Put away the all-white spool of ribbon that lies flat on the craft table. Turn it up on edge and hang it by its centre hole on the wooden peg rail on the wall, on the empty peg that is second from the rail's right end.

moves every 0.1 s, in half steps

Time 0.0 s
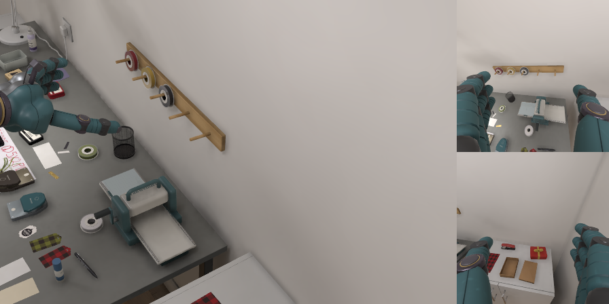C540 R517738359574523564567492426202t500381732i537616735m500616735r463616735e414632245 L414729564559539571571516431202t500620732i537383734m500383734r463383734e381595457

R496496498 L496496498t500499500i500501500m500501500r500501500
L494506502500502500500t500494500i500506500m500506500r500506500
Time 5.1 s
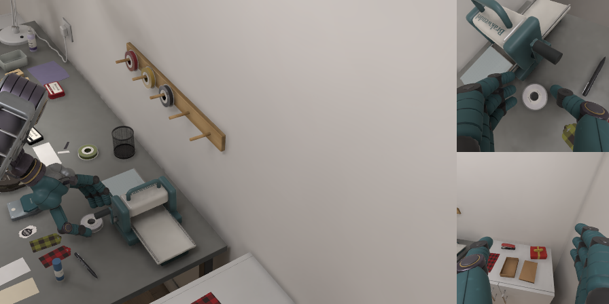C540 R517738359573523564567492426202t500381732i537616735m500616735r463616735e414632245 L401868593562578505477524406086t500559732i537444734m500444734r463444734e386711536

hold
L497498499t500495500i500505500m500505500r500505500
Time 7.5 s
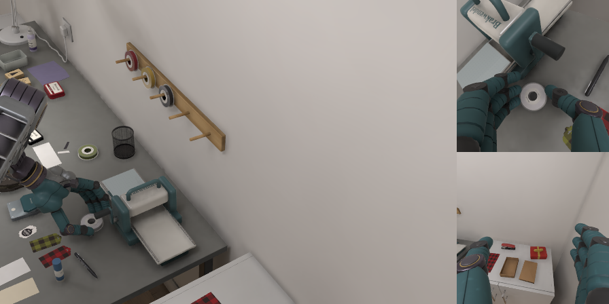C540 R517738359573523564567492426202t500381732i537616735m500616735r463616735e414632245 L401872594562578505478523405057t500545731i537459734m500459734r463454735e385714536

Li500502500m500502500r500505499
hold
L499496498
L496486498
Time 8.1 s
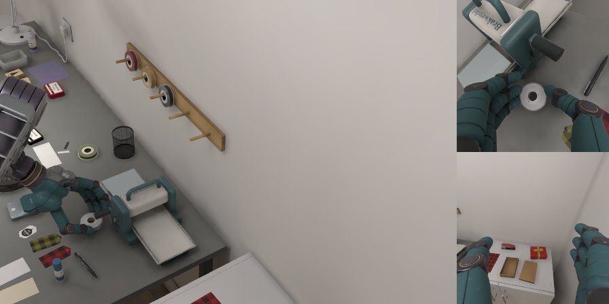C540 R517738359573523564567492426202t500381732i537616735m500616735r463616735e414632245 L400870594562578505478524405055t500544731i537461734m500461734r463454735e385712536

L493434497505504497500
L493416497513508491500
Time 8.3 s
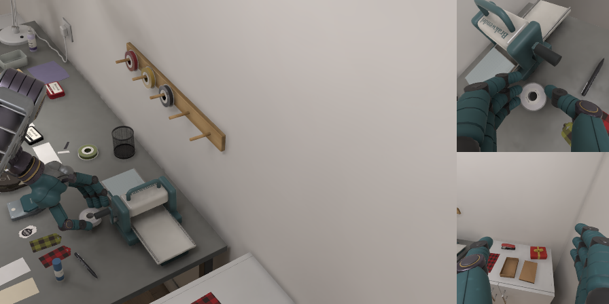C540 R517738359574523564567492426202t500381732i537616735m500616735r463616735e414632245 L400863593563578506478526406055t500544731i537461734m500461734r463454735e385706536

L495406496521514485500
L498406497526516482500
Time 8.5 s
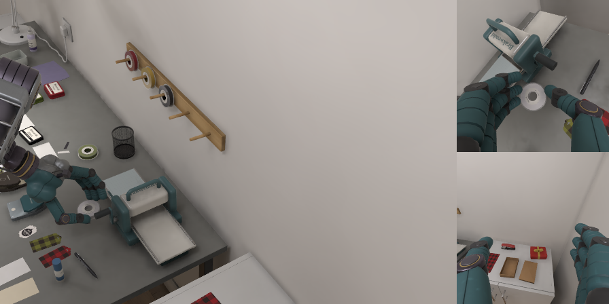C540 R517738359573523564567492426202t500381732i537616735m500616735r463616735e414632245 L400854593566574510475534409055t500544731i537461734m500461734r463454735e383698535

L502412496527516479500e467466498
L505418497529516478500e470480499
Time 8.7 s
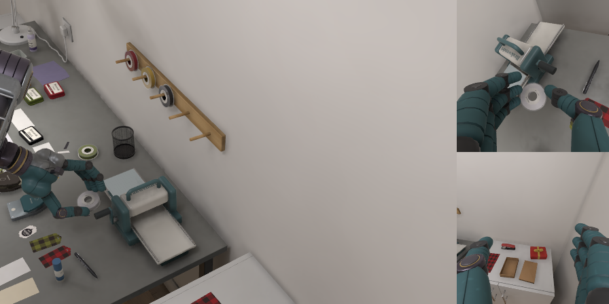C540 R517738359574523564567492426202t500381732i537616735m500616735r463616735e414632245 L400845593571569514473545415055t500544731i537461734m500461734r463454735e380692535

L509424496529518478500e467486498
L511428498527518479500
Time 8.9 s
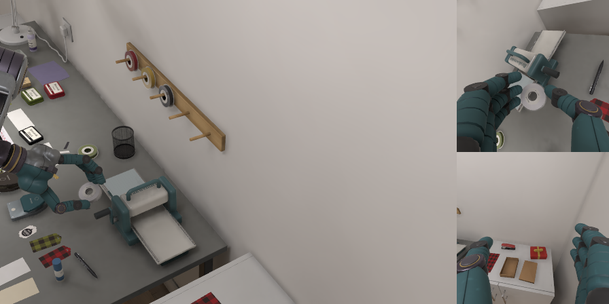C540 R517738359573523564567492426202t500381732i537616735m500616735r463616735e414632245 L401837593576562517471556422055t500544731i537461734m500461734r463454735e377689535

L512430497527518479500
L515432497529518478500
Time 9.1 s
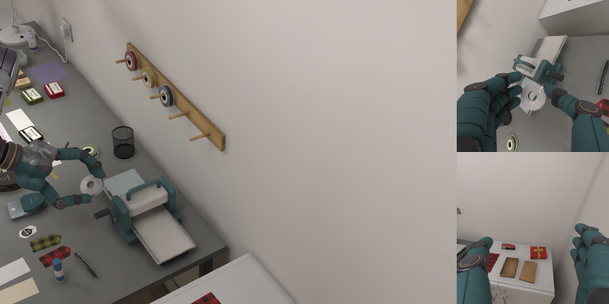C540 R517738359573523564567492426202t500381732i537616735m500616735r463616735e414632245 L403830593581556518470565430055t500544731i537461734m500461734r463454735e374687534

L518434498529516478500
L518438498529516478500
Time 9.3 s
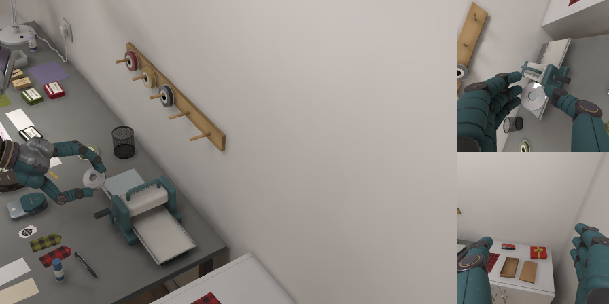C540 R517738359573523564567492426202t500381732i537616735m500616735r463616735e414632245 L405823593585548519471574440055t500544731i537461734m500461734r463454735e371686534

L520438498529516478500
L523440499529516478500
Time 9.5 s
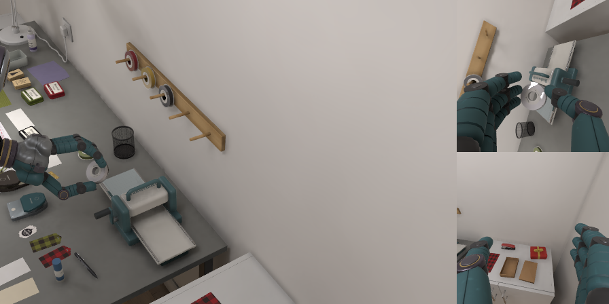C540 R517738359573523564567492426202t500381732i537616735m500616735r463616735e414632245 L407817593589541519473582449055t500544731i537461734m500461734r463454735e369686534

L529440500529516478500
L529442500529518478500
